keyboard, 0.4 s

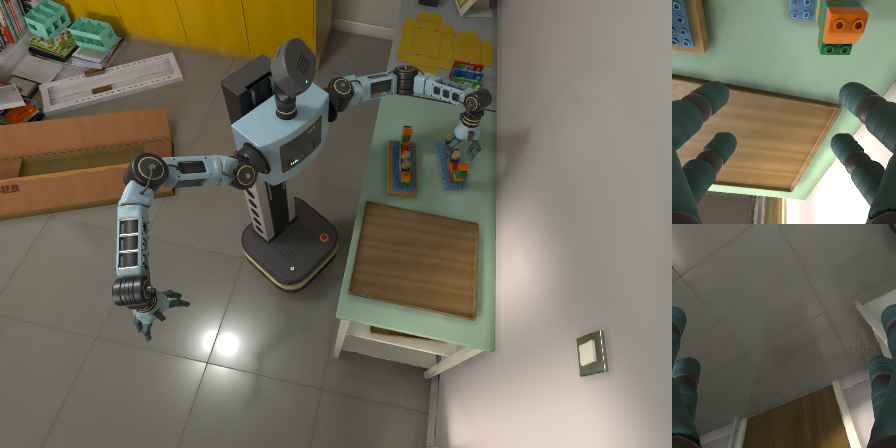R -432 1130 305, 0 100 0, 67 0 75, 112, tips 19 -66 131, 19 66 131, -19 66 131, -19 -66 131. L 522 1136 932, 0 97 -24, 100 0 2, 64, tips 19 40 131, 19 -40 131, -19 -40 131, -19 40 131. Base. Camera 1358, 5 88 48, 100 -5 0

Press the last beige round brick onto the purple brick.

L> a2 r5 s1
